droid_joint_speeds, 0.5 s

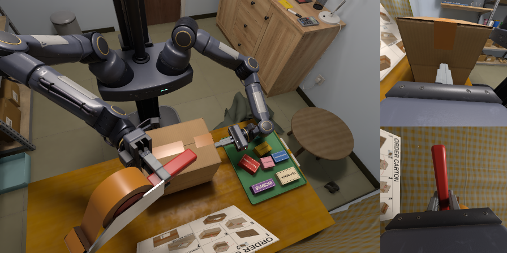R joints 23 47 48 94 -15 -33 41, 701 -76 471, 91 39 11, -17 11 98, 22. L joints 60 94 76 64 -28 81 -101, 525 200 130, -4 -98 -20, -100 4 0, 0. Torso joints 565. Base. Camera 838 -96 918, -47 23 -85, 34 94 7

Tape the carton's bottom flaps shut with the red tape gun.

[-0.18, 0.10, 0.18, 0.16, 0.43, -0.60, 0.12, 1.00, 0.00, 0.00, 0.00, 0.00, 0.00, 0.00, 0.00, 1.00, 0.001, 0.000, 0.000, 0.000]
